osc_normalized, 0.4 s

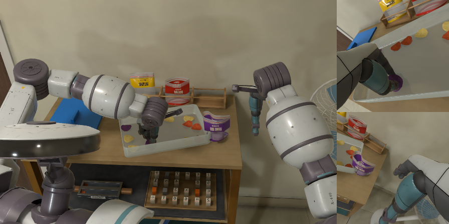R 741 -373 227, 0 0 -100, 98 20 0, 119, tips 21 -14 152, 30 130 154, 6 130 155. L 717 32 26, -2 -2 -100, -62 -79 2, 0, tips 22 -43 153, 24 -73 155, 9 -54 93. Camera -256 -485 947, 75 33 -58, 38 -93 -4

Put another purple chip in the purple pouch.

[0.000, -0.001, 0.000, 0.000, 0.000, 0.000, -1.00, 0.000, 0.000, 0.000, 0.000, 0.000, 0.000, 0.000, 0.000, 0.000, -0.012, -0.013, 0.008, 0.000, 0.000, 0.000, 1.00, 0.008, -0.003, 0.001, 0.002, 0.009, 0.002, 0.000, 0.000, 0.000]
